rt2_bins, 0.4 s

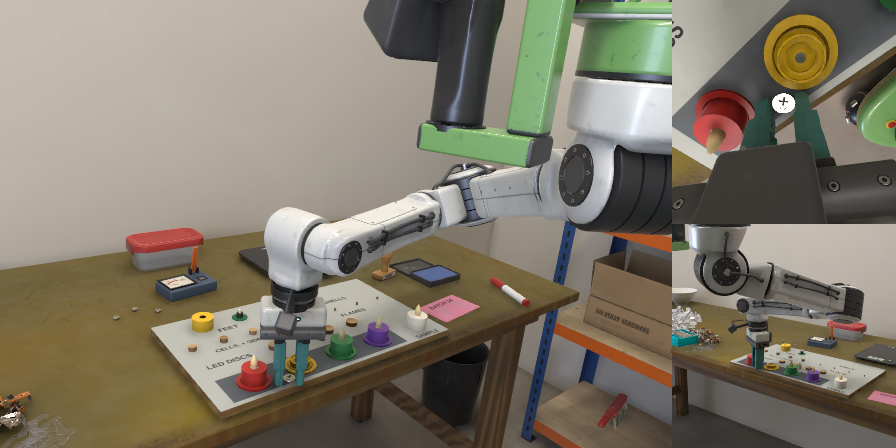R 713 76 769, 0 0 -100, -71 -71 0, 21. Camera 247 626 1234, 56 -77 -29, -79 -60 7

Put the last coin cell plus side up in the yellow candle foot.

0 128 128 133 128 128 128 214
